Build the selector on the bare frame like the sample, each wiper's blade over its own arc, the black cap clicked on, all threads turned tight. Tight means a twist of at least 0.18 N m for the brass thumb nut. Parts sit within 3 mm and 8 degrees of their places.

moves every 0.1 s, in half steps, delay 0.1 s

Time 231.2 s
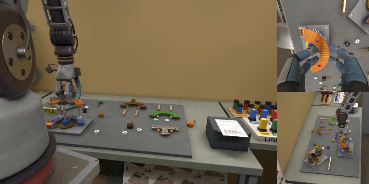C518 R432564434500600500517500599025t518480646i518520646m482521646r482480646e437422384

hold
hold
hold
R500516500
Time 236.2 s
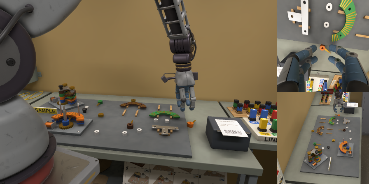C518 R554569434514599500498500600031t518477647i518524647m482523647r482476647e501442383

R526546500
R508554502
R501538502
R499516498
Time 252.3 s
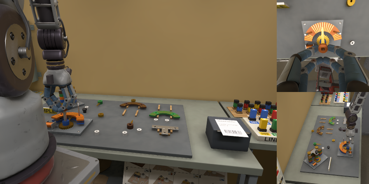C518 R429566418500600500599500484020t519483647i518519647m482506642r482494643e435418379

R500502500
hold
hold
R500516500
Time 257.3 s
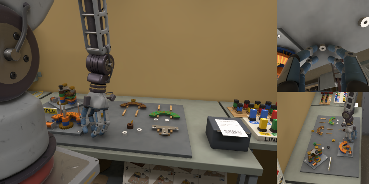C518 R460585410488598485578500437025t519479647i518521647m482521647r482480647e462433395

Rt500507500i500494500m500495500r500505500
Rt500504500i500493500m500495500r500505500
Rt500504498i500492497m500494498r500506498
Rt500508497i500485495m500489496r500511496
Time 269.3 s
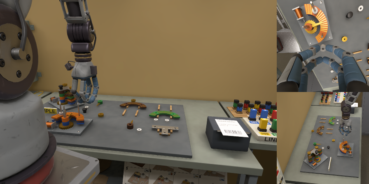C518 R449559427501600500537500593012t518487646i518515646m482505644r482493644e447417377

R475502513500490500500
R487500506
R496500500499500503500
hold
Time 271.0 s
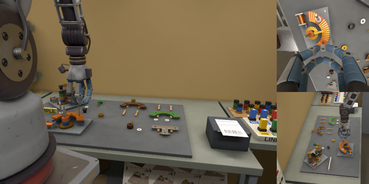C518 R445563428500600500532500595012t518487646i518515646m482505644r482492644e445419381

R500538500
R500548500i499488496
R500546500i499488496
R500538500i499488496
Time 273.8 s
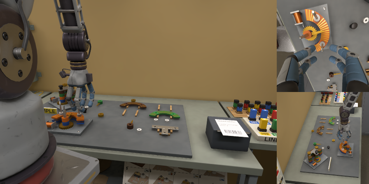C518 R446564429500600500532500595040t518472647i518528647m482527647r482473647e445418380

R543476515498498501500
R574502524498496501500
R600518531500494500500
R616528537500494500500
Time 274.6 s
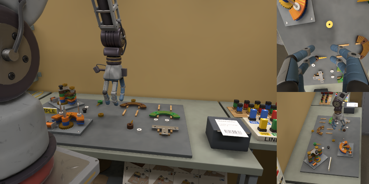C518 R484566441499600500525500597041t518471647i518529647m482528647r482472647e469429388

R622532538501492497500
R622532538500492500500
R619530538500492500500
R613528535502494499500
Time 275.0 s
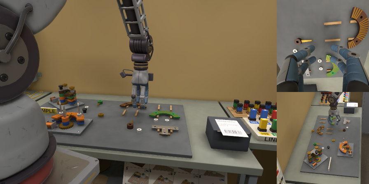C518 R508572448499600500520501598041t518471647i518529647m482528647r482472647e481439393

R600526531502496499500
R576520525502496499500
R551514517
R527506509
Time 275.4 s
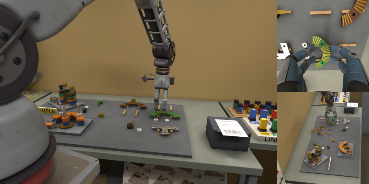C518 R529578454499600500516500599041t518471647i518529647m482528647r482472647e493451396

R512504504
hold
hold
hold
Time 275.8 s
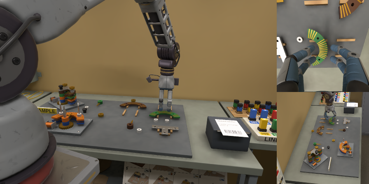C518 R533578456500600500516500599041t518471647i518529647m482528647r482472647e495454396

hold
R500528500
R500552500t500502500i500498500m500498500r500502500
R500542500t500506500i500494500m500495500r500506500
Rm500495500
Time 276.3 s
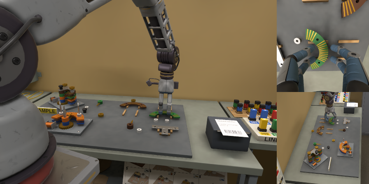C518 R533584456500600500516500599040t518472647i518528647m482528647r482472647e496457398

Rt500505500i500494500m500495500r500506500
Rt500506500i500494500m500495500r500506500
Ri500498500m500495500
Rt500505498i500492497m500492497r500508497
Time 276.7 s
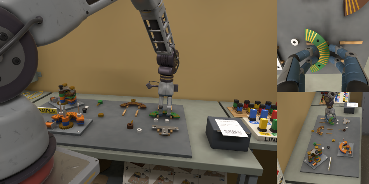C518 R533586456500600500516500599028t518478647i518522647m482523647r482478647e496458398

Rt500509496i500483494m500485494r500515494
Rt500513494i500479491m500480492r500519492
Ri500480492r500519492
hold
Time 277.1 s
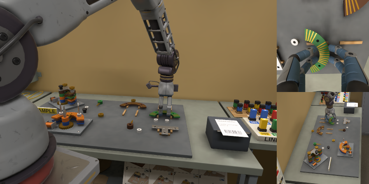C518 R533586456500600500516500599025t518480646i518521646m482521646r482480646e496458398

hold
R500476500
R497452499
R481448496
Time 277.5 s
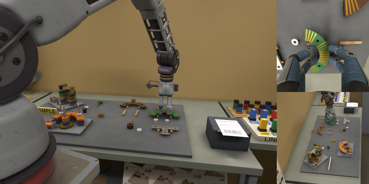C518 R533584456500600500516500599025t518480646i518520646m482521646r482480646e496457397

R461460492
R435468487
R412472481
R395474477
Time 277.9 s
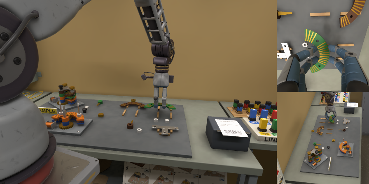C518 R525575454500600501516499599025t518480646i518520646m482521646r482480646e490447395

R388472474497500499500
R384472475
R385472476
R387472475
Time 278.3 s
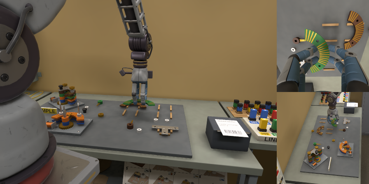C518 R498568448501600500516500599025t518480646i518520646m482521646r482480646e472433391

R387472475
R384472475
R384472475
R384474475
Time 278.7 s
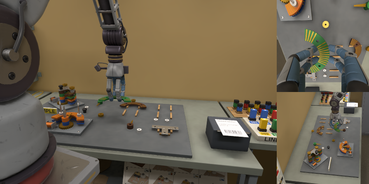C518 R473562443501600500516500599025t518480646i518520646m482521646r482480646e458424386

R385480476
R387486475
R391490475
R406496479
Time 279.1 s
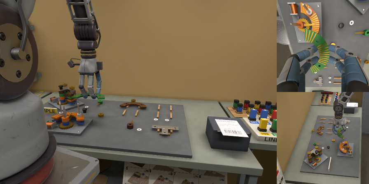C518 R450558438501600500516500599025t518480646i518520646m482521646r482480646e447420382

R424502485
R453514490
R475522495
R489518498
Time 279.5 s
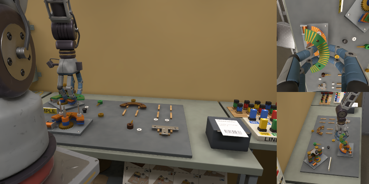C518 R433560434500600500516500599025t518480646i518520646m482521646r482480646e438420382

R494508499
hold
hold
R500500500
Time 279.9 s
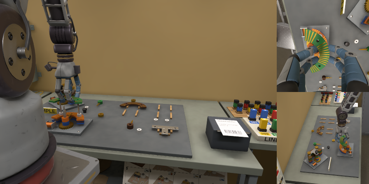C518 R432562434500600500516500599025t518480646i518520646m482521646r482480646e437421383

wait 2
R500504500
R500508500
R500510500
R500510500502500499500
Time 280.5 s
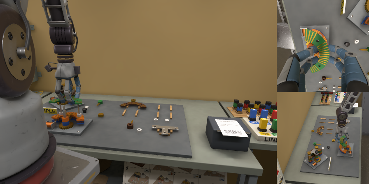C518 R432562434500600500516500599025t518480646i518520646m482521646r482480646e437421383

R500510500
R500508500
hold
hold
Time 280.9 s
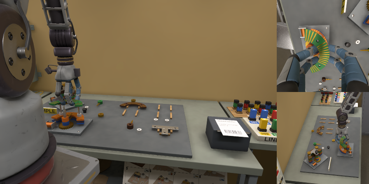C518 R432565434500600500516500599025t518480646i518520646m482521646r482480646e437422385

Rt501513495i499481493m499481493r499518493
hold
R500502500
R500516500
R500532500
R500540500
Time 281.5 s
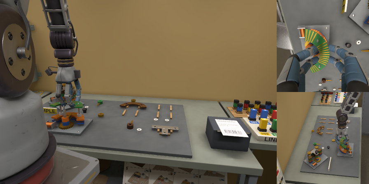C518 R432567434500600500516500599025t518480646i518521646m482521646r482480646e437423385

R500540500
R500532500
R500522500t501510497i499485495m499485495r499514495
Rt500503499i500495499m500495499r500505499
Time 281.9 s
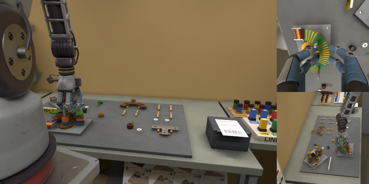C518 R432575434500600500516500599025t518480646i518521646m482521646r482480646e436428391

R500504500t500499500i500501500m500501500r500500501
Rr500499500
Rt500499500
Ri500501500m500501500
Rt500498500i500502500m500502500r500498500
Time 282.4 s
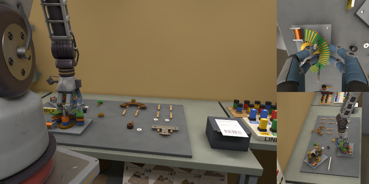C518 R432576434500600500516500599029t518478646i518523647m482523646r482478647e436429392

Rt500498500m500502500
hold
Ri500501500r500498500
Rt500499500
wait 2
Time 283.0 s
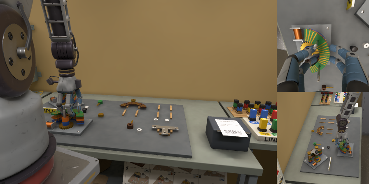C518 R432576434500600500516500599034t518475646i518525647m482525646r482475647e436429392

R500470500t500501500i500498500m500498500r500502500
R500442500t500506499i500491498m500492498r500509498
R500428500t500501500i500499500m500499500r500502500
R500432504r500499500
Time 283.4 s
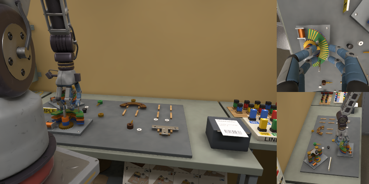C518 R432566435500600501516499599026t518478646i518520646m482520645r482480646e437423385

R506450520498490501500
R514480544498478501500
R523508569500456500500
R526524585500434500500
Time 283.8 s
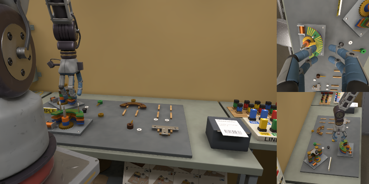C518 R435560443500600500498500600031t518476646i518523646m482523646r482477646e439423385

R529534593500424500500
R529534593500422500500
R529534593500422500500
R529534593501422502500
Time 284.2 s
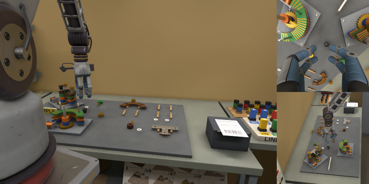C518 R441566461500600499450501586031t518476646i518523647m482523646r482477646e442433396

R529534593503422501500
R531532592503424501500
R531532592500426500500
R527532587500430500500
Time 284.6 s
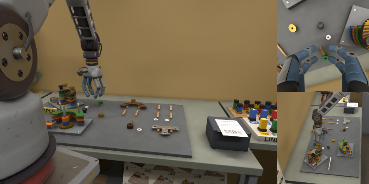C518 R447573481500600500411500545031t518476646i518523647m482523646r482477646e445448408

R521526570503452501500
R515516550503476501500
R508508528502490499500
R504506514
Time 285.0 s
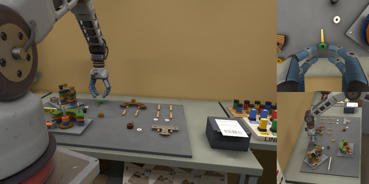C518 R452578495500600500401500516031t518476646i518523647m482523646r482477646e448464415

hold
hold
hold
hold
R497518499500498500500
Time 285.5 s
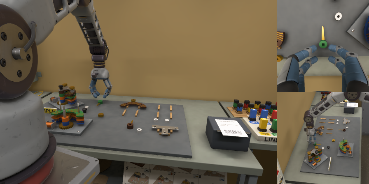C518 R452578496501600500401500515031t518476646i518523647m482523646r482477646e448465416

R496534498
R497536499
R500526500
R500514500
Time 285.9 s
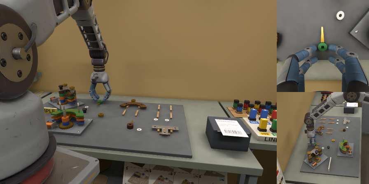C518 R451584496501600500401501514031t518476646i518523647m482523646r482477646e448470418

hold
hold
Rt500501500i500498500m500499500r500501500
Rt500504500i500495500m500496500r500504500
hold
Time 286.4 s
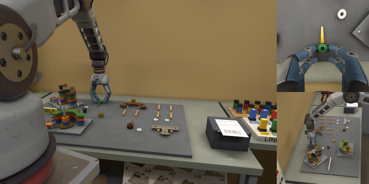C518 R451585496501600500401500514028t518478646i518521647m482522646r482478646e448470418

Rt500504500i500495500m500496500r500504500
Rt500502500i500499500m500496500r500504500
Rt500499500m500496500r500504500
R500502500t500501500i500498499m500499500r500501500
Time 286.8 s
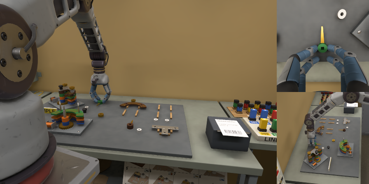C518 R451585496501600500401500514024t518480647i518520647m482518646r482482646e448470418

Rt500506498i500491497m500495498r500505498
Rt500511497i500486495m500489496r500511496
Rt500512495i500483493m500486494r500514494
Ri500483494m500490496r500510496
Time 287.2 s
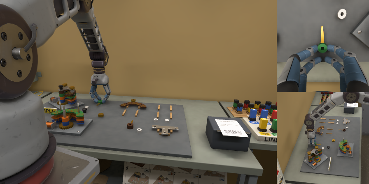C518 R451585496501600500401501514021t518481646i518518646m482510644r482490644e448470418

Rt500512496i500482494m500494498r500506498
hold
hold
hold
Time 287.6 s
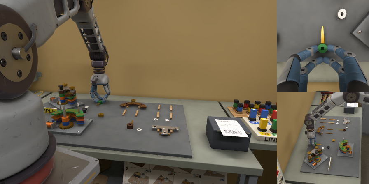C518 R451585496501600500401500514020t518481646i518518646m482506643r482494643e448470418

R500472500
R499444498500502500500
R497428488500514500500
R493430478500530500500
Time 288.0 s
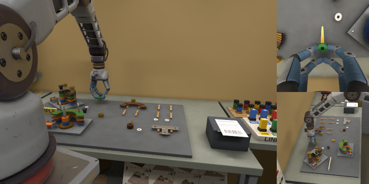C518 R451578495500600500401500516020t518481646i518518646m482506643r482494643e448466416

R491430470500550500500
R491438468500564500500
R492444465500570500500
R490448462498570501500
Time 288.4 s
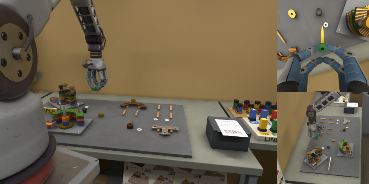C518 R449563489500600501415500553020t518481646i518518646m482506643r482494643e447452410

R488458455498568501500
R488470451499568498500
R484482446499568498500
R484494441500570500500
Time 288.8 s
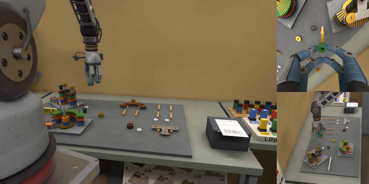C518 R446555477501600500459500591020t518481646i518518646m482506643r482494643e445438400

R483500437500572500500
R482502435500572500500
R482502435498572501500
R483504437498572501500
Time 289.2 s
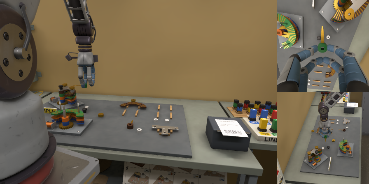C518 R443555465500600501505499600020t518481646i518518646m482506643r482494643e443431395

R483506437499572498500
R482504435499572498500
R482504435500572500500
R483504437500572500500
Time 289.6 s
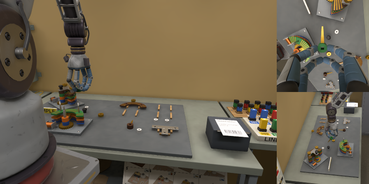C518 R439556451500600500556500583020t518481646i518518646m482506643r482494643e441425388

R483504437500574500500
R482504435500574500500
R482504435498572501500
R483504437497572499500
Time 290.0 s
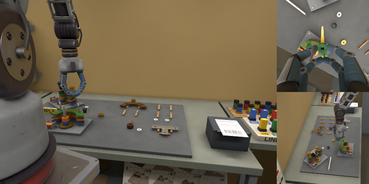C518 R435557437500600501591500542020t518481646i518518646m482506643r482494643e439420382

R481506434499570498500
R480506432500564500500
R486504440500544500500
R488502455500522500500
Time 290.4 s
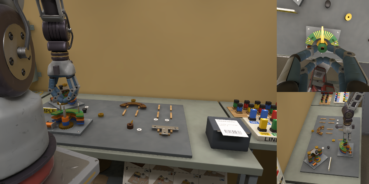C518 R431559421500600500600500491020t518481646i518518646m482506643r482494643e437415374

R492502472
R497500488498502501500
hold
R500500500
